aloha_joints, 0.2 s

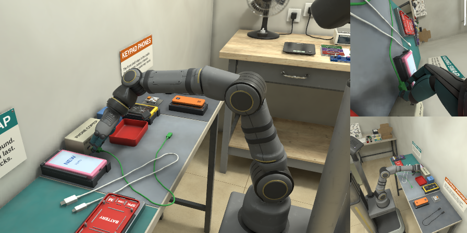R joints -17 14 -21 88 55 65 -121, 537 116 886, 48 8 -88, -4 100 7, 6, tips 14 25 105, 14 49 106, 6 38 53. Torso joints 304. Base. Camera 68 742 1377, 31 -83 -46, -94 -35 0
[-0.303, 0.239, -0.375, 1.530, 0.952, 1.140, -2.119, 0.08, 0.014, 0.025, 0.105, 0.014, 0.049, 0.106, 0.006, 0.038, 0.053, 0.304, 0.000, 0.000, 0.000]

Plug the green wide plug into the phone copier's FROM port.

[-0.298, 0.257, -0.374, 1.508, 0.957, 1.147, -2.117, 0.00, 0.015, 0.036, 0.101, 0.015, 0.038, 0.102, 0.006, 0.038, 0.053, 0.304, 0.000, 0.000, 0.000]
